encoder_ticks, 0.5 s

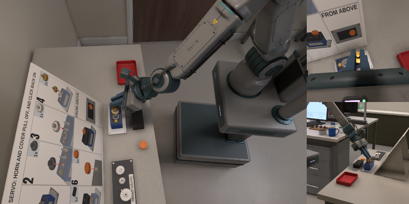R joints -21 26 8 116 -101 23 -60, 616 202 93, 72 -1 -70, -1 -100 0, 9. Torso joints 425. Camera 512 528 688, -5 -50 -87, -99 -5 9
1811,2344,2136,3368,898,2311,1370,9,425

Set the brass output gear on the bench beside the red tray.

1815,2318,2133,3379,927,2302,1336,0,425
